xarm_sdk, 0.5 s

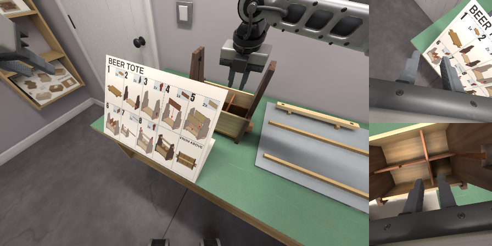R 494 -165 214, 16 -12 -98, -48 -88 3, 24. L 391 312 317, 61 11 -78, 18 -98 0, 36. Base. Head 0 49. Camera 118 0 457, 66 0 -75, 0 -100 0
right.set_servo_cartesian([494.5, -164.8, 213.5, 178.1, -11.2, -28.1])
right.set_gripper_position(186)
left.set_servo_cartesian([390.9, 312.1, 317.0, -179.9, -38.3, 10.2])
left.set_gripper_position(277)
base.move(0.0, 0.0, 0.0)
head.move(0.0, 48.8)

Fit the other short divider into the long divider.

right.set_servo_cartesian([477.4, -178.5, 320.1, 174.0, -12.5, -26.0])
left.set_servo_cartesian([390.8, 312.2, 317.1, -179.9, -38.3, 10.2])
